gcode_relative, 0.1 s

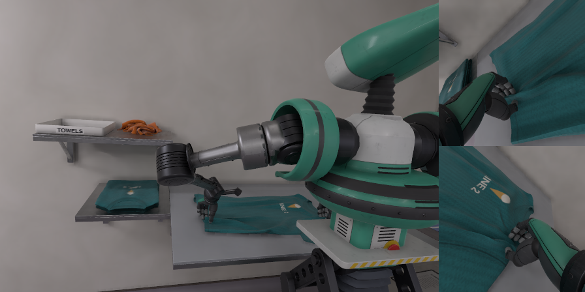R 444 -274 835, -1 0 -100, 100 0 -1, 25, tips 16 34 121, 21 73 124, 4 75 124, -13 76 122, -27 78 109. L 463 296 834, 1 0 -100, -100 1 -1, 17, tips 17 -37 120, 21 -67 124, 4 -72 124, -13 -74 122, -28 -76 109. Base. Camera -484 514 1354, 95 -23 -19, -22 -97 9

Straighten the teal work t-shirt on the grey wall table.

T1 G91 G1 X0.0 Y0.0 Z0.0 A0.0 B0.0 C0.0 S25.5
T1 M100 (thumb) -0.3 -2.0 0.7
T1 M100 (middle) 0.0 -1.1 0.2
T1 M100 (ring) 0.0 -1.4 0.0
T1 M100 (little) 0.0 -1.8 0.0
T2 G91 G1 X0.0 Y0.0 Z0.0 A0.0 B0.0 C0.0 S35.7
T2 M100 (thumb) -0.1 7.7 1.4
T2 M100 (index) 0.2 -4.3 0.6
T2 M100 (middle) 0.0 -2.0 0.9
T2 M100 (ring) 0.0 -2.3 0.0
T2 M100 (little) 0.6 -3.1 0.1
